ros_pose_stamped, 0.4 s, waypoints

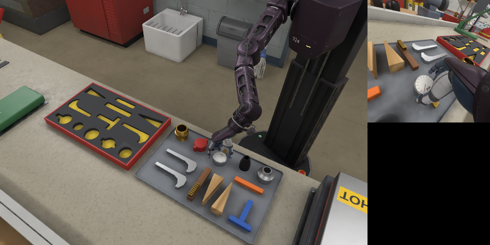R 635 133 37, 22 32 -92, 82 -57 0, 42, tips 13 2 105, 13 77 105, 5 36 62, -8 34 55, -18 33 50. Base. Camera 1075 555 849, -38 -57 -73, -83 56 0
pose: {position: {x: 0.6348, y: 0.1327, z: 0.0369}, orientation: {x: -0.869, y: -0.453, z: -0.176, w: 0.092}}
gripper: {position: 0.0422}
thumb: {thumb_x: 0.0126, thumb_y: 0.0018, thumb_z: 0.1046}
index: {index_x: 0.0126, index_y: 0.0770, index_z: 0.1055}
middle: {middle_x: 0.0049, middle_y: 0.0362, middle_z: 0.0621}
ring: {ring_x: -0.0082, ring_y: 0.0339, ring_z: 0.0554}
little: {little_x: -0.0181, little_y: 0.0327, little_z: 0.0498}
base: {forward: 0.0000, left: 0.0000, turn_left: 0.000}

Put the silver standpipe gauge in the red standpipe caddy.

pose: {position: {x: 0.6350, y: 0.1333, z: 0.0293}, orientation: {x: -0.869, y: -0.453, z: -0.176, w: 0.092}}
gripper: {position: 0.0339}
thumb: {thumb_x: 0.0126, thumb_y: 0.0078, thumb_z: 0.1046}
index: {index_x: 0.0126, index_y: 0.0708, index_z: 0.1055}
middle: {middle_x: 0.0049, middle_y: 0.0362, middle_z: 0.0622}
ring: {ring_x: -0.0082, ring_y: 0.0339, ring_z: 0.0556}
little: {little_x: -0.0179, little_y: 0.0328, little_z: 0.0499}
